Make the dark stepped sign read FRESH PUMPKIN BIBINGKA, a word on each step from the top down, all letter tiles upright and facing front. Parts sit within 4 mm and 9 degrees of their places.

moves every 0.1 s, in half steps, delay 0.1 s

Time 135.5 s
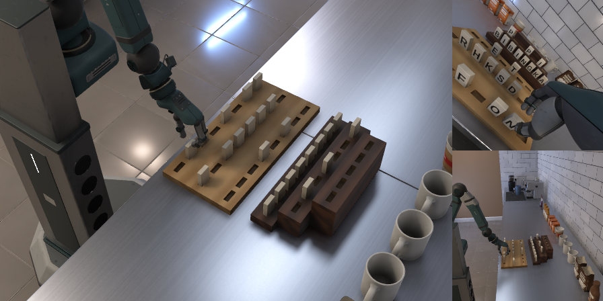C549 R472787508497600496581500441024t515527625i524567625m507566625e420653547

R502526499t500506500i500494500m500495500
R500514500t500506500i500495500m500495500
R500504500t500506500i500494500m500495500
Rt500502500i499499500m500499500
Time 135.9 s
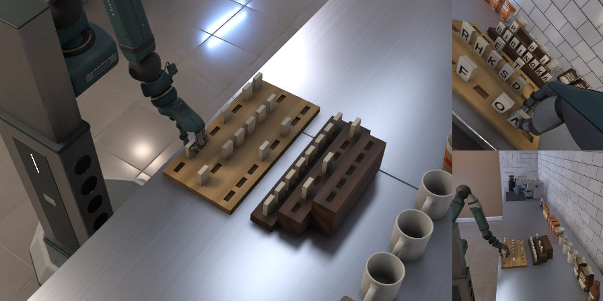C549 R472792508497600496581500441010t515535625i524560626m507560625e425656543

Rt501508497i499497498m499497498
Rt501514494i498494497m499495497
Rt502518493i498492497m499493496
Rt501516494
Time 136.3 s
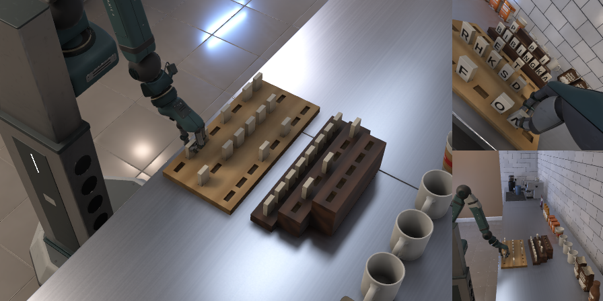C549 R472792508497600496581500441008t515536625i524559625m506559625e425656543

Rm500493497
R500498500i499491497
R500490500
R502478499
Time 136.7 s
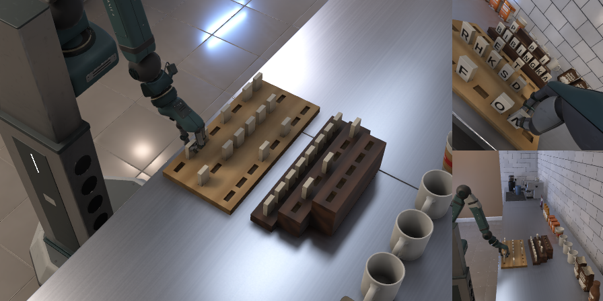C549 R472792508497600496581500441007t515537624i523559625m506559625e424656543

R511466491
R526458479
R547458461
R565462447
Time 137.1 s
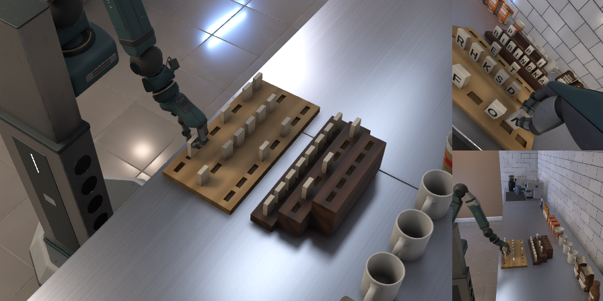C549 R476784505498600496581500441007t515537624i524558625m507559625e420654547

R576468438
R582472436
R583476435
R583480433
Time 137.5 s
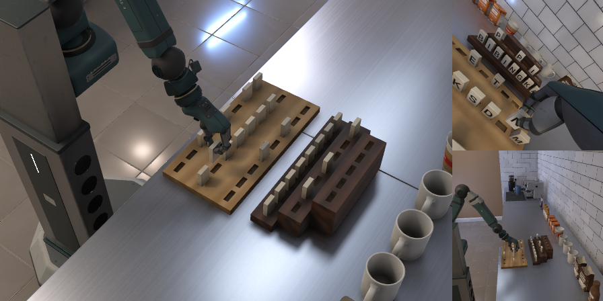C549 R490778494497600497581500441007t515537624i524558625m507559625e424656544

R583484433
R583486433
R585488432
R585490432
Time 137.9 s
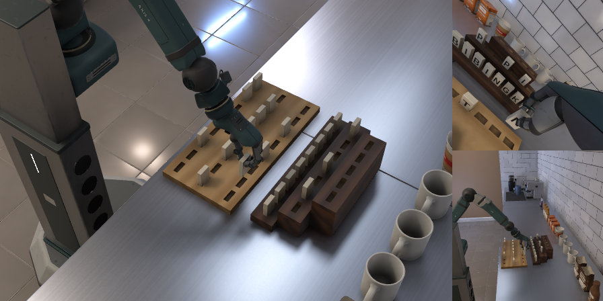C549 R510774478497600497581501441007t515537624i524558625m507559625e435666535

R583494433
R581498434
R573504442498500496500
R562508451
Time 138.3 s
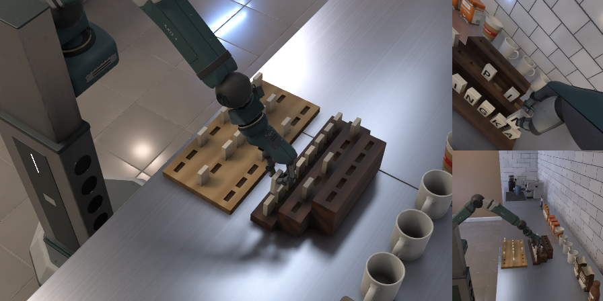C549 R525773466497600497581501441007t515537624i524558625m507559625e442675529

R539514469
R519516483
R507514495
R502510499
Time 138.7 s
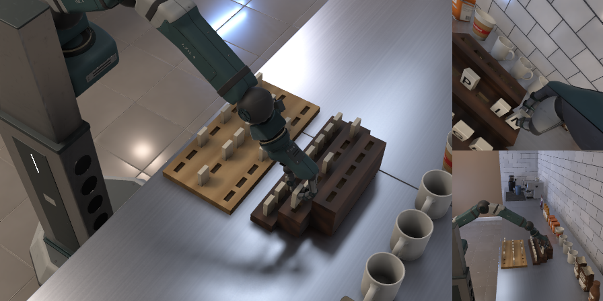C549 R535777458498600497581500441007t515537624i524558625m507559625e449685524

hold
hold
hold
hold
hold
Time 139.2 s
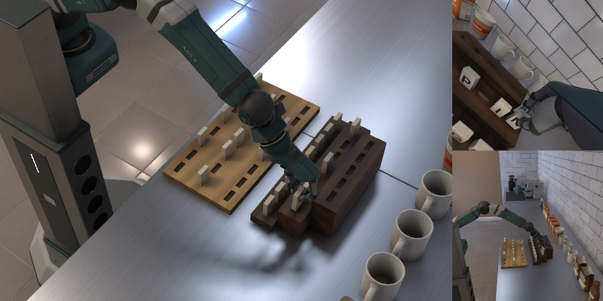C549 R535778458498600496581499441007t515537624i524558625m507559625e449685524

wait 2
R497502499497500497500
R496504500496500495500
R496508500496500495500
R498508501
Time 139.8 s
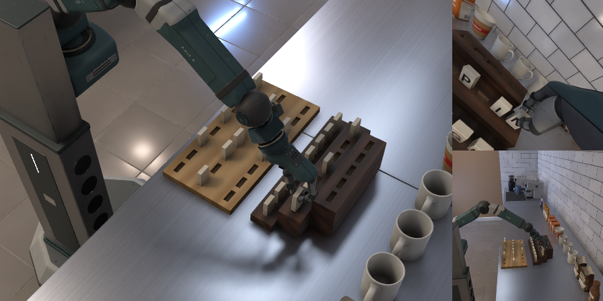C549 R534778458501600494581496441007t515537624i524558625m507559625e448685524

R500512500
R502510499
R500508500
hold
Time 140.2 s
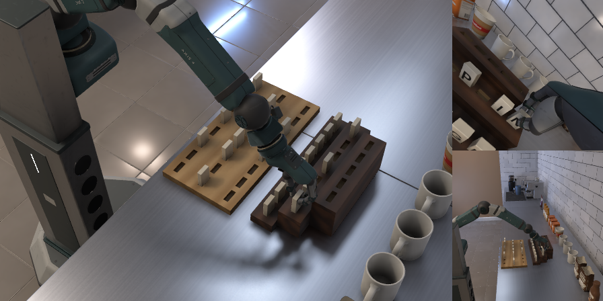C549 R534780458501600494581495441007t515537624i524558625m507559625e449685524

hold
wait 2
R500504500t501508498i499496499m500496499
R500506500t501500500i500499500m500499500
R500506500t500498500i500502500m500502500
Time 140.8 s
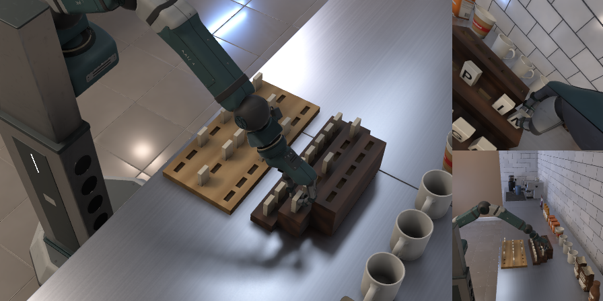C549 R534781458501600494581495441008t515536624i524559625m507559625e449686524

Rt500496500i500504500m500504500
Rt500491500i500509500m500509500
hold
Ri500504500m500504500
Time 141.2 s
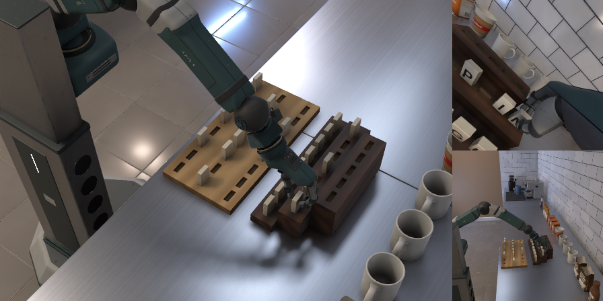C549 R534782458501600494581495441024t515528625i524567626m507567625e449686524

R500494500t500498500
R500486500
R498472501
R493456505
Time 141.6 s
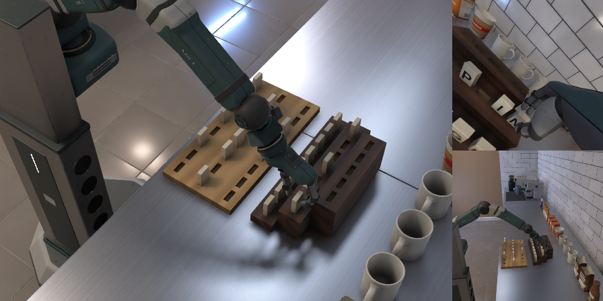C549 R534780458501600494581495441027t515526625i524567626m507568625e449685524

R482446510
R461454521501500502500
R438470532
R420488542500500504500
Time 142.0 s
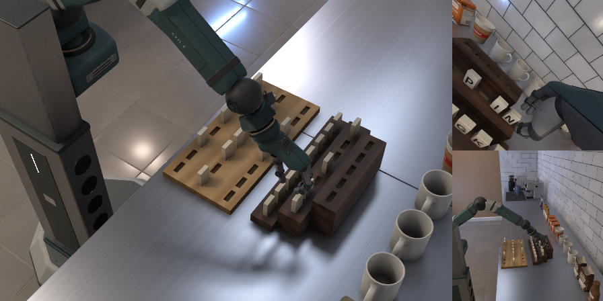C549 R528770461501600494581496441027t515526625i524567626m507568625e444678527

R411502548
R408516549500500504500
R408524549500500504500
R409528546500500504500
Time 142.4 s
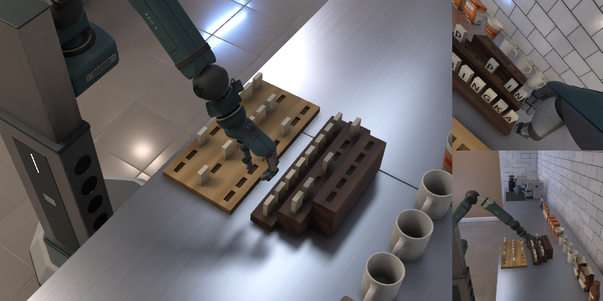C549 R507772472498600492581497441027t515526625i524567626m507568625e432664535

R411532546500500504500
R413538545500500504500
R416538543500500504500
R429536538500500504500
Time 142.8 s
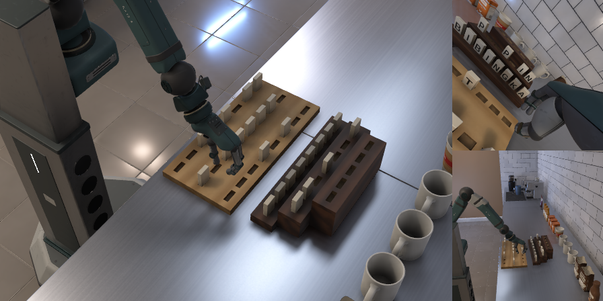C549 R491779481496600491581498441027t515526625i524567626m507568625e427660538

R445534529
R466528516502500504500
R482520508
hold
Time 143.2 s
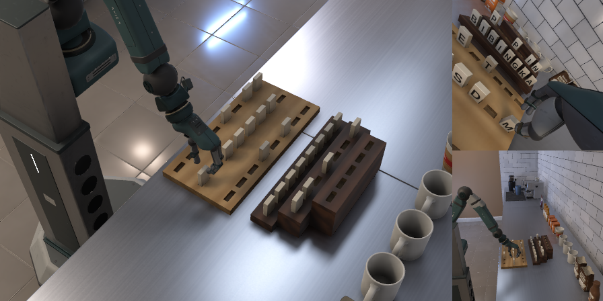C549 R481785486494599491581500441027t515526625i524567626m507568625e424658538

R498502501500500500500
hold
hold
hold
R500514500t500506500i500494500m500495500
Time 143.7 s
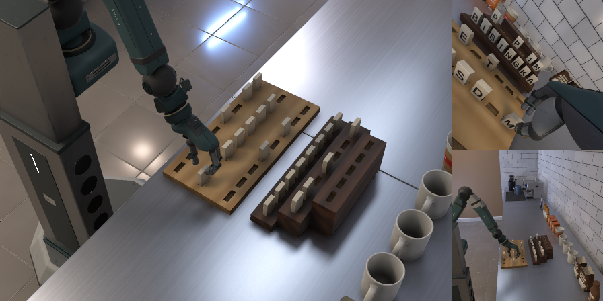C549 R480786486494599491580500441027t515526625i524567626m507568625e425659538

R500528500
R500530500t500506500i500494500m500495500
R500524500t500505500i500494500m500495500
R498514501t500505500i500494500m500495500
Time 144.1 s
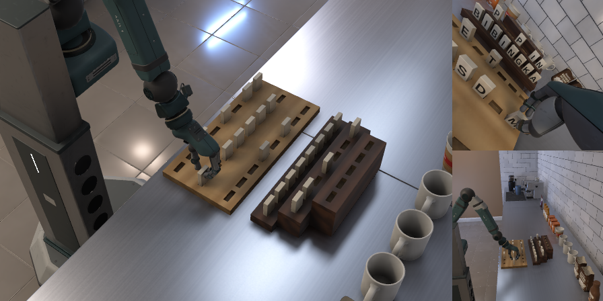C549 R480791486494599491580500441013t515533625i524560626m507562625e428661535

Rt500505500i500494500m500494500
R500502500t500501500i500498500m500494500
Rt500505498i499497499m499498499
Rt501512496i498494498m499497498
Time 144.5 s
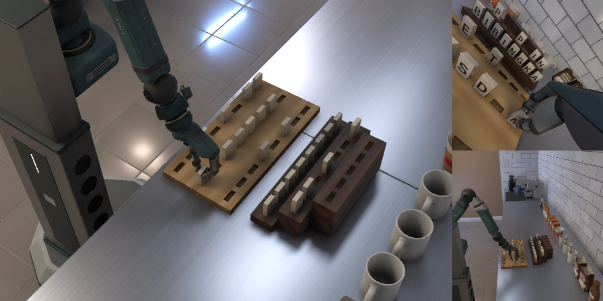C549 R480792486494599491580500441009t515533625i524557626m507557626e428662534

Rt502519493i498492496m499495496
hold
Ri498491496m500493496
R500498500t502516495i498490497
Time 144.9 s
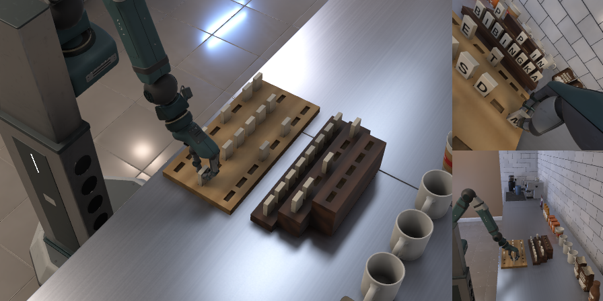C549 R480792486494599491580500441007t515536624i524557625m507558625e428662534

R500490500m499492497
R500478500
R501458497
R508440492
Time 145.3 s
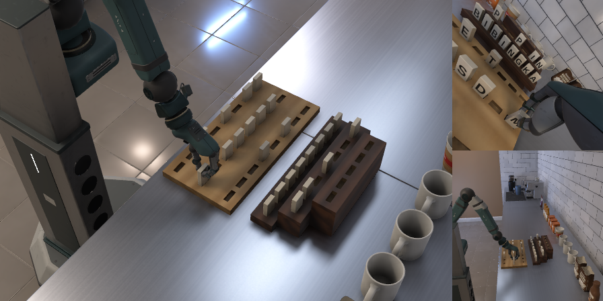C549 R480787486494599491580500441007t515535624i524557626m506558625e426659537

R517436484
R523444477
R523462477
R517478484
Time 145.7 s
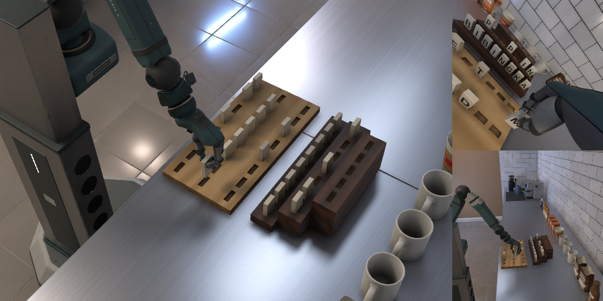C549 R484776482494599491580500441007t515535624i524557626m506558625e422656541

R510490492
hold
hold
hold
B503500500
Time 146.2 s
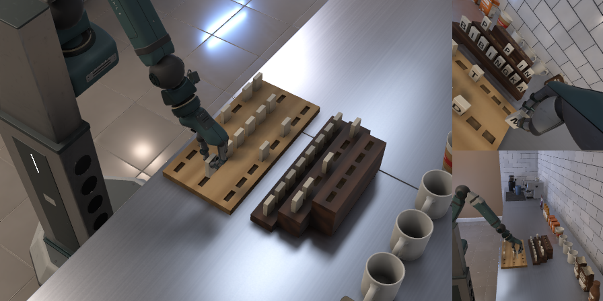C549 R486775481494599491581500441007t515535624i524557626m506558625e422656541

B512500500
B526500500
B539500500
B550500500
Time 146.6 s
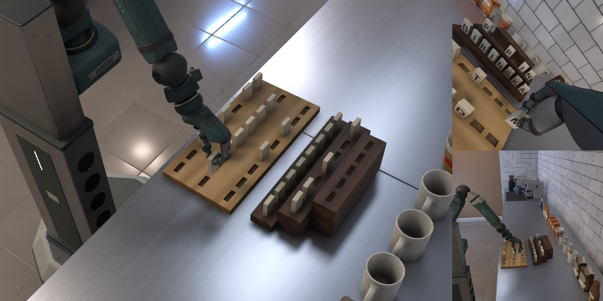C549 R490775487494599492580500441007t515535624i524557626m506558625e427656549

B558500500
B563500500
B564500500
B563500500
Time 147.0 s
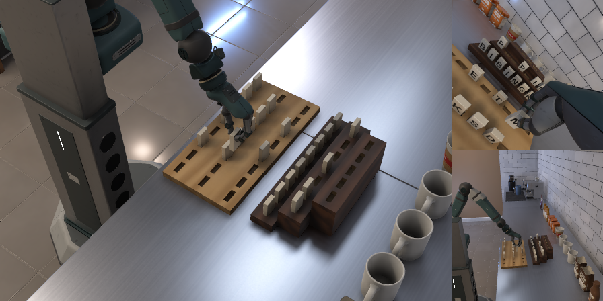C549 R504775507494599491581500441007t515535624i524557626m506558625e442656569

B558500500
B550500500
B540500500
B528500500
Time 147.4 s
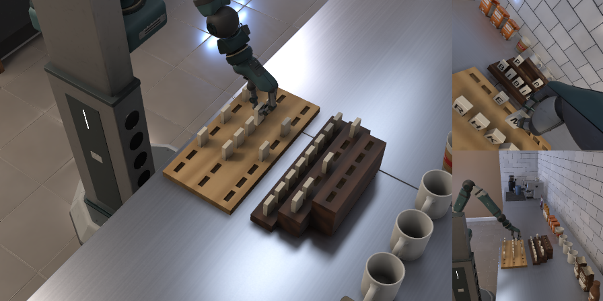C549 R518775526494599491581500441007t515535624i524557626m506558625e455656587

B514500500
hold
hold
hold
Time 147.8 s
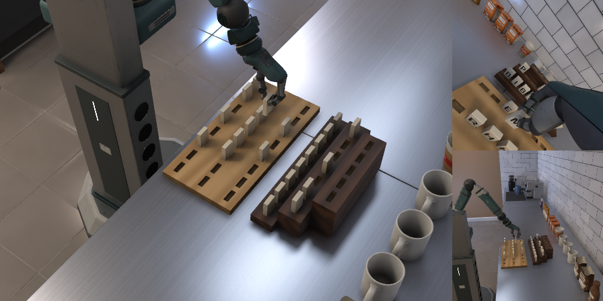C549 R521775530494599491581500441007t515535624i524557626m506558625e457656590

hold
hold
hold
hold
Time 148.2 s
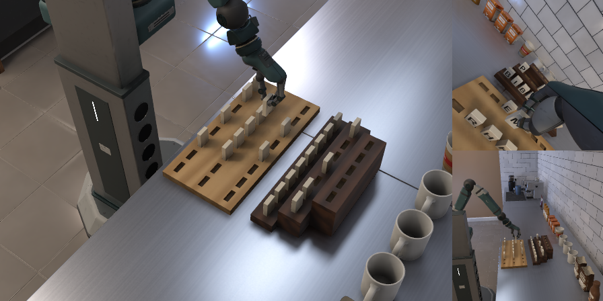C549 R521775530494599491581500441007t515535624i524557626m506558625e457656590

hold
R508498492
R519496483
R537492469
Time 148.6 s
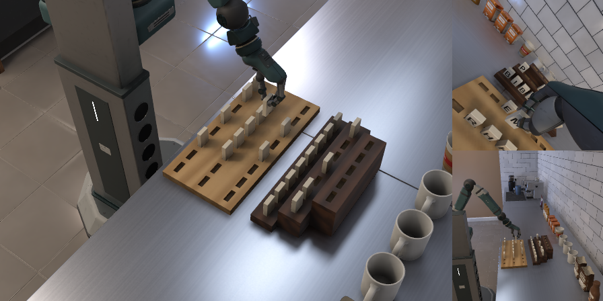C549 R522775530494599491581500441007t515535624i524557626m506558625e458656590

R553490454501502497500
R567492442
R575494434501502497500
R579496430
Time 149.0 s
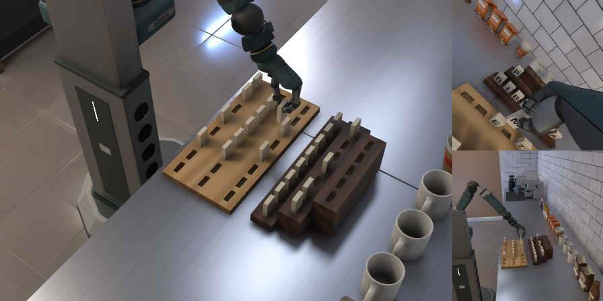C549 R532773521494600492580500440007t515535624i524557626m506558625e463661585

R581498430501502497500
R579502430
R578506433500502496500
R569508441
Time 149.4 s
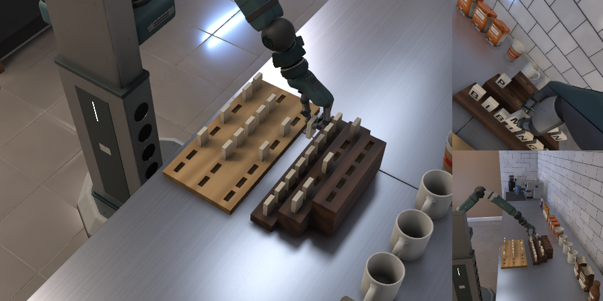C549 R549773506495600494579500439007t515535624i524557626m506558625e473672576

R556512453
R537514469499500498500
R519514483
R507512495
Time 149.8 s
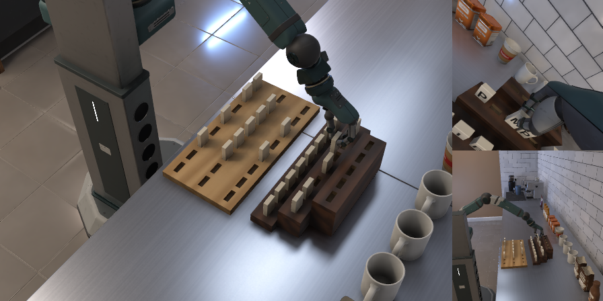C549 R561776496496600494579500438007t515535624i524557626m506558625e481686569

R502510499
R500504500
hold
hold
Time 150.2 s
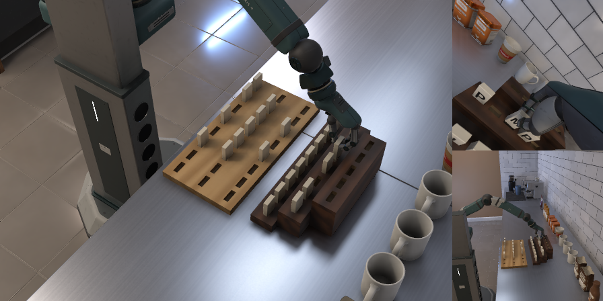C549 R562777495496600494579499438007t515535624i524557626m506558625e481687568

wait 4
R498502501
R498506501498498501500
R497508499
R498510501
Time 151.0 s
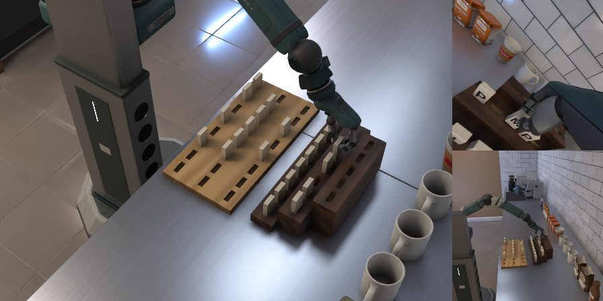C549 R562778495496600493579499439007t515535624i524557626m506558625e481687568

R500510500
R500510500
R500508500
hold
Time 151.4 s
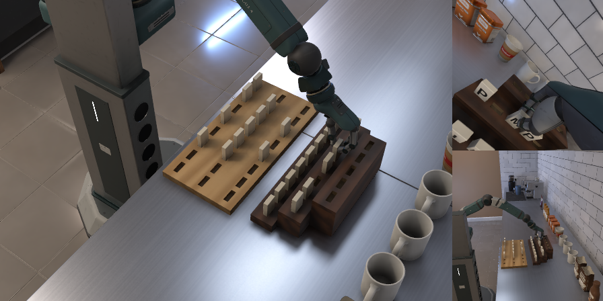C549 R562780495496600493579499439007t515535624i524557626m506558625e481688568

hold
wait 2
R500504500t501508497i499495498m500496498
R500506500t500499500i500499500m500499500
R500506500t500498500i500502500m500502500
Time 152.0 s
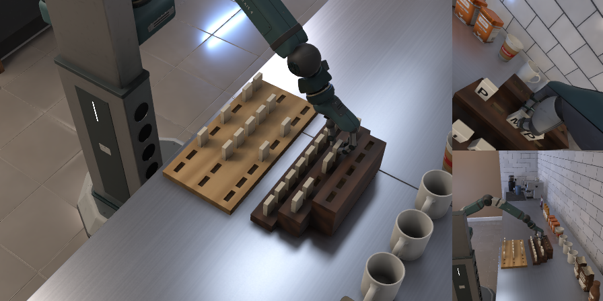C549 R562781495496600493579499439007t515535624i524557626m506558625e482688568

Rt500497500i500505500m500505500
Rt500492500i501513500m500511500
Ri500510500m500508500
Rt501495500i500506500
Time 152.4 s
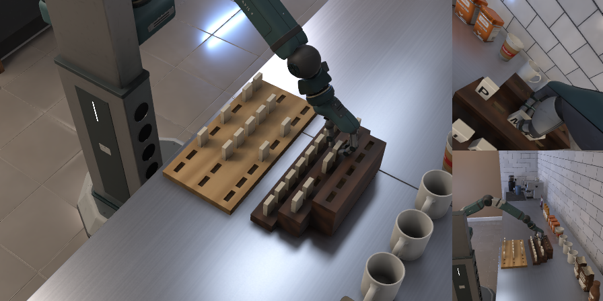C549 R562782495496600493579499439017t514531625i524562626m506563625e482688567

R500494500t501499500i499500500
R500486500m500503501
R499470503
R496450506m501500500
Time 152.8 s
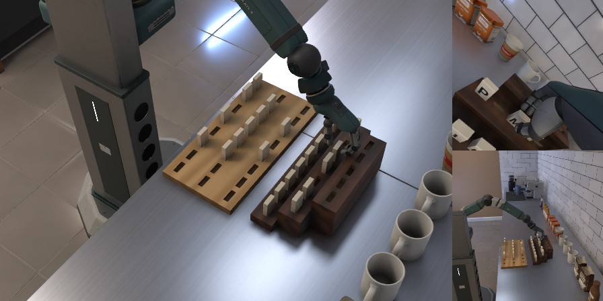C549 R561780495496600493579499439027t515526625i523567626m506568626e481687568

R485440517m500499500
R470446536
R456460555
R443476571
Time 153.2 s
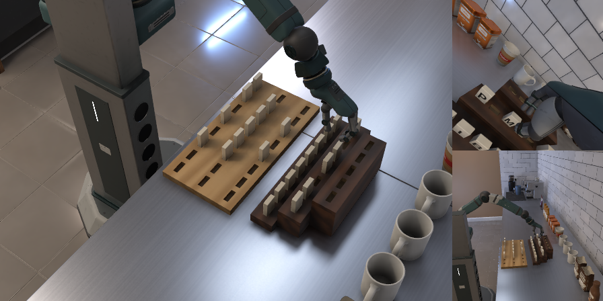C549 R558770499497600493579498439027t515526625i523567626m506568626e477679572

R435492579503500501500
R434504581503500501500
R434512581
R433518580503498501500
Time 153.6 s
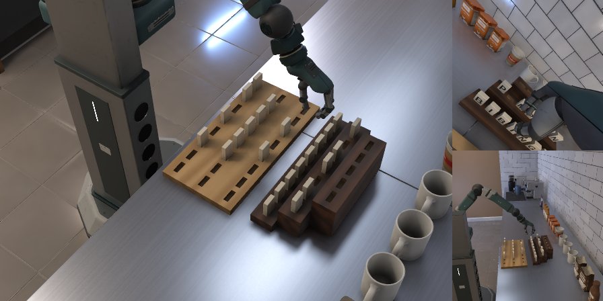C549 R545767515497600493579498439027t515526625i523567626m506567626e468665582

R433522580
R435526579
R435528579503500501500
R437532578504500500500
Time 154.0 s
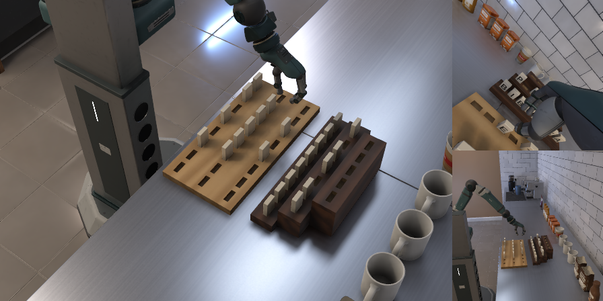C549 R529772534497600494580499440027t515526625i523567626m506567626e458656592

R437534578
R438536575
R443536571503498501500
R450534562
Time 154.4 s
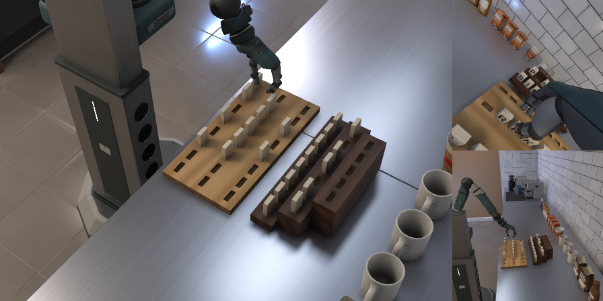C549 R517778548498600496580499440027t515526625i523567626m506567626e455653596

R463532546502500499500
R479524528
R490516513
hold
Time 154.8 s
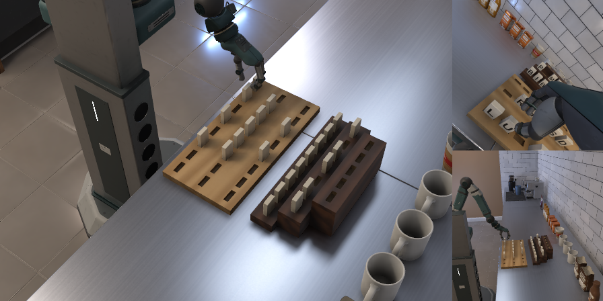C549 R509785558499600497581499441027t515526625i523567626m506567626e455653597

hold
R500500500
hold
hold
R501514502t500506500i501493500m500494500
